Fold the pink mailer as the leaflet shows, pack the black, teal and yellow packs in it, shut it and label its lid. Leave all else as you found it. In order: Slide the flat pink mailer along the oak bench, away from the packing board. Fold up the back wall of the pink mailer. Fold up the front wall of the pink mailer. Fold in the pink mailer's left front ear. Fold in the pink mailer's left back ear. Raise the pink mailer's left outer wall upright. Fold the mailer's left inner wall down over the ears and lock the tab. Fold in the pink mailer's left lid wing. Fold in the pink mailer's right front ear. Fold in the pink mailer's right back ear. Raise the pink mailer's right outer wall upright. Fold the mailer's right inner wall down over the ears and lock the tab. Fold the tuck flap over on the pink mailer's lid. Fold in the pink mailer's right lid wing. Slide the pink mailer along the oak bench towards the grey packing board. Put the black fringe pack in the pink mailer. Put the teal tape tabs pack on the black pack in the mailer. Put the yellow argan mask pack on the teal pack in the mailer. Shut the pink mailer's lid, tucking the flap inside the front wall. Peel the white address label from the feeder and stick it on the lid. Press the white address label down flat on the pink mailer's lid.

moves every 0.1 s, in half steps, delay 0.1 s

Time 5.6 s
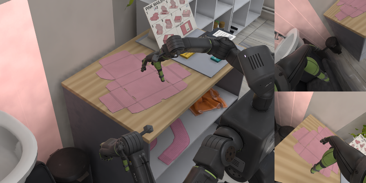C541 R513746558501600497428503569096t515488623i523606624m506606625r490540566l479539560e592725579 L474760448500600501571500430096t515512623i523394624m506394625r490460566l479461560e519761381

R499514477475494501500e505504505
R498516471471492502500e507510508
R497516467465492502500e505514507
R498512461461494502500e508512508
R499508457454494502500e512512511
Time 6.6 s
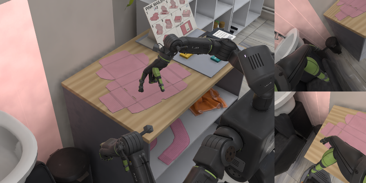C541 R510749536500572430421543544096t515488623i523606624m506606625r490540566l479539560e598731584 L474760448500600501571500430096t515512623i523394624m506394625r490460566l479461560e519761381

R491444477425512504500e518520512
R488434491423516504500e521522515 Le500500500
R483426511420520503500e519524515
R477418532416526502500e523520515
R473426558415530498500e524524513
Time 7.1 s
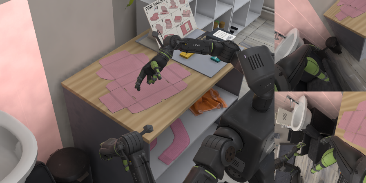C541 R506731530487509401423562516096t515488623i523606624m506606625r490540566l479539560e603736588 L474760448500600501571501430096t515512623i523394624m506394625r490460566l479461560e519760381

R472426582411534495500e524528511
R472434607411536493500e526522512
R474450629412540491500e524520511
R475476648413542487500e528526510
R481496662411544485500e525522510
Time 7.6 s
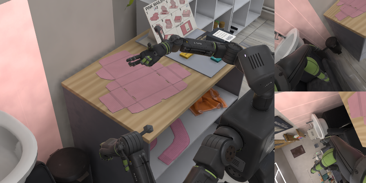C541 R496711555456440434427567487096t515488623i523606624m506606625r490540566l479539560e610742591 L474760449500600501571500430096t515512623i523394624m506394625r490460566l479461560e519761381

R489520670412544483500e527524508
R499546670414544481500e525522508
R510568668414542479500
R522586660411540476500
R533590649406538479500
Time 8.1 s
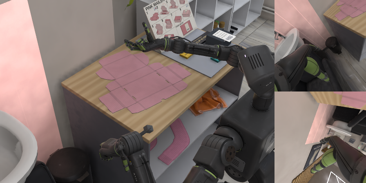C541 R493719604433428516428559465096t515488623i523606624m506606625r490540566l479539560e617748593 L474760449500600501571500430096t515512623i523394624m506394625r490460566l479461560e519761381

R543594630401536482500e521512505
R549594611396532487500e518512504
R554590590395530493500e516510503
R556586572394530499500e516506503
R553578549397530502500
